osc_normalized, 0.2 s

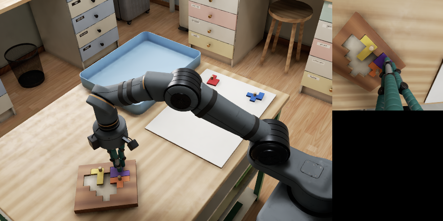R 625 217 38, -2 0 -100, 71 -70 -1, 10. Camera 24 652 957, 48 -55 -68, -78 -62 -5

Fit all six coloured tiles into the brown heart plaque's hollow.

[0.000, 0.000, 0.000, 0.002, -0.003, 0.000, 0.60]
